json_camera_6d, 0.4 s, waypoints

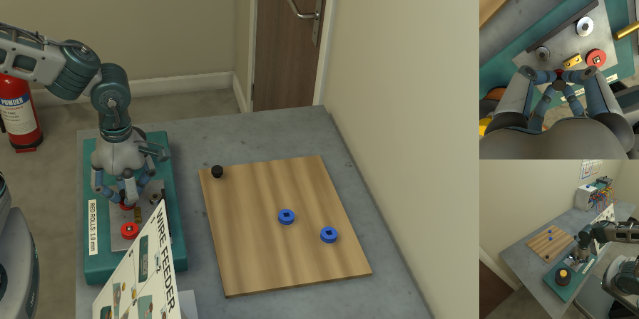R -234 69 1204, -2 74 67, -90 28 -33, 21, tips 0 -20 157, 20 0 157, 0 20 158, -20 0 157. Base. Camera 959, 2 -74 -67
{"arm": {"position": [-0.234, 0.069, 1.204], "rotation": [0.431, 0.613, -0.662, -0.902, 0.276, -0.332], "gripper": 0.021, "thumb": [0.000, -0.020, 0.157], "index": [0.020, 0.000, 0.157], "middle": [0.000, 0.020, 0.158], "ring": [-0.020, 0.000, 0.157]}, "base": [0.000, 0.000, 0.000]}

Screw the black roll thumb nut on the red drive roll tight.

{"arm": {"position": [-0.234, 0.069, 1.204], "rotation": [0.474, 0.599, -0.645, -0.880, 0.305, -0.364], "gripper": 0.028, "thumb": [0.000, -0.025, 0.157], "index": [0.024, 0.000, 0.157], "middle": [0.000, 0.025, 0.158], "ring": [-0.025, 0.000, 0.157]}, "base": [0.000, 0.000, 0.000]}
